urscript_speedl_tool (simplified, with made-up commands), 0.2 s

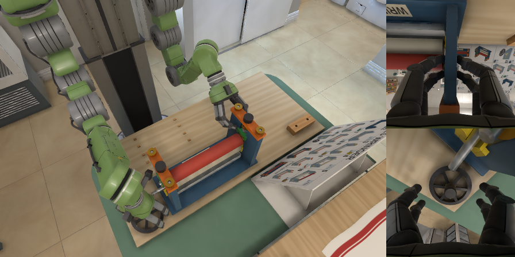R -169 736 179, 0 100 0, 94 0 -34, 112, tips 19 -64 147, 18 64 147, -18 64 147, -18 -64 146. L 130 658 451, 41 62 -67, 85 0 52, 15, tips 18 16 146, 18 -16 146, -18 -17 146, -18 17 146. Base. Camera 800, -2 83 55, 100 3 0

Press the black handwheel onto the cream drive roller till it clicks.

right: speedl(in_tool([-0.002, -0.001, 0.002, 0.00, 0.00, 0.00]), a=5)
right: rq_move(28)
right: set_thumb([0.000, 0.000, 0.000])
right: set_index([0.000, 0.000, 0.000])
right: set_middle([0.000, 0.000, 0.000])
right: set_ring([0.000, 0.000, 0.000])
left: speedl(in_tool([0.000, 0.000, 0.000, 0.00, 0.00, 0.00]), a=5)
left: rq_move(254)
left: set_thumb([0.000, -0.023, -0.012])
left: set_index([0.000, 0.027, -0.017])
left: set_middle([0.000, 0.030, -0.018])
left: set_ring([0.000, -0.027, -0.018])
set_base([0.000, 0.000, 0.00])
